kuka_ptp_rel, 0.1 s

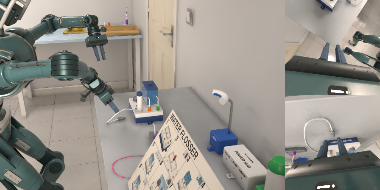R joints 107 36 -123 118 -123 56 -94, 487 -122 65, 51 9 -86, -16 99 1, 30. L joints 108 64 -96 107 -67 73 -27, 462 221 208, 16 -42 -89, -93 -36 0, 21. Torso joints 332. Base. Camera 348 -1408 696, 19 90 -40, 98 -21 -1

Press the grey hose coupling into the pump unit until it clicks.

; hold
